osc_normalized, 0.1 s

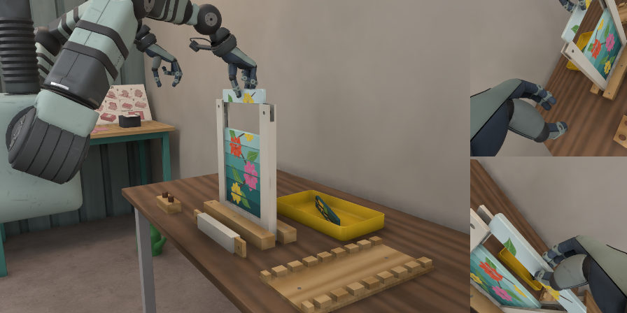R 552 6 360, 0 -3 -100, 100 1 0, 6, tips 12 31 105, 20 49 105, 5 49 105, -8 36 48. L 446 271 385, -1 0 -100, -94 34 1, 30, tips 13 -18 104, 20 -61 105, 5 -61 105, -8 -34 55. Base. Camera 20 -910 422, 47 86 -21, 87 -49 -3

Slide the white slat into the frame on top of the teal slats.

[0.001, 0.001, -0.025, 0.000, 0.000, 0.000, 1.00, 0.000, 0.000, 0.000, 0.000, 0.000, 0.000, 0.000, 0.000, 0.000, 0.000, 0.000, 0.000, 0.000, 0.000, 0.000, 0.000, 0.000, 0.000, 0.25, 0.000, 0.000, 0.000, 0.000, 0.000, 0.000, 0.000, 0.000, 0.000, 0.000, 0.000, 0.000, 0.000, 0.000, 0.000]
